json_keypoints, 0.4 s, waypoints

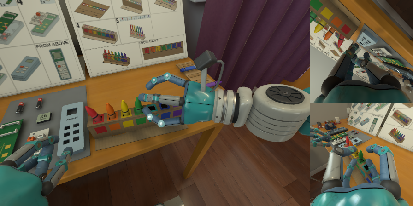R 348 -88 108, 63 75 -19, 45 -55 -71, 36, tips 0 -24 124, 25 0 123, 0 25 123, -25 0 123. L 303 108 74, 81 -20 -56, -54 13 -83, 0, tips 0 -22 111, 18 0 130, 0 -25 130, -17 0 131. Base. Head -20 47. Camera 151 -27 315, 64 -23 -73, -34 -94 0
{"right": {"points": [272.5, -177.9, 130.8, 335.7, -72.2, 127.6, 360.5, -102.9, 88.3], "thumb": [0.0, -24.2, 123.6], "index": [24.6, 0.0, 122.9], "middle": [0.0, 24.9, 123.5], "ring": [-24.7, 0.0, 123.4]}, "left": {"points": [206.1, 131.7, 140.4, 297.4, 109.0, 65.2, 308.2, 106.4, 81.8], "thumb": [0.0, -21.6, 111.5], "index": [17.7, 0.0, 130.3], "middle": [0.0, -24.6, 130.0], "ring": [-17.4, 0.0, 130.7]}, "base": [0.0, 0.0, 0.000], "head": [-0.350, 0.819]}

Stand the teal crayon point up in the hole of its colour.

{"right": {"points": [245.9, -208.8, 165.4, 334.3, -124.0, 150.9, 338.1, -155.1, 103.5], "thumb": [0.0, -25.2, 123.6], "index": [24.7, 0.0, 122.8], "middle": [0.0, 25.0, 123.4], "ring": [-25.2, 0.0, 123.4]}, "left": {"points": [206.2, 131.7, 140.6, 297.5, 109.0, 65.4, 308.3, 106.3, 82.0], "thumb": [0.0, -23.7, 109.5], "index": [18.2, 0.0, 130.6], "middle": [0.0, -21.4, 129.5], "ring": [-17.3, 0.0, 130.7]}}
